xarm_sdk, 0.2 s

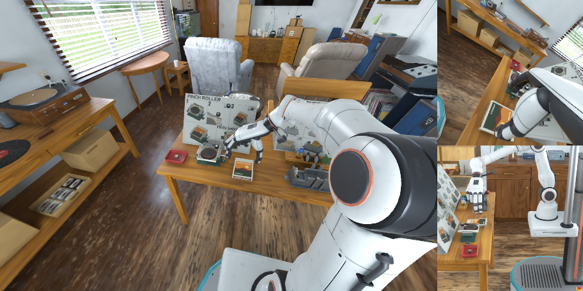R 520 164 127, -6 1 -100, 10 99 0, 113, tips 21 0 177, 33 133 178, 9 134 178, -14 57 94, -30 56 85. Camera 22 174 658, 71 15 -68, 21 -98 0
arm.set_servo_cartesian([520.1, 163.8, 126.9, 179.9, -3.4, 174.0])
arm.set_gripper_position(702)
arm.move_thumb(21.0, -0.5, 176.7)
arm.move_index(33.4, 133.3, 178.2)
arm.move_middle(9.1, 133.6, 177.8)
arm.move_ring(-13.9, 57.4, 93.9)
arm.move_little(-30.5, 55.7, 85.1)

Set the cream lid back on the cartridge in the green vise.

arm.set_servo_cartesian([511.7, 152.0, 94.2, 180.2, -4.4, 180.0])
arm.set_gripper_position(706)
arm.move_thumb(21.1, -1.2, 176.5)
arm.move_index(33.4, 133.4, 178.2)
arm.move_middle(9.1, 133.8, 177.8)
arm.move_ring(-13.9, 57.4, 94.0)
arm.move_little(-30.3, 55.7, 85.2)
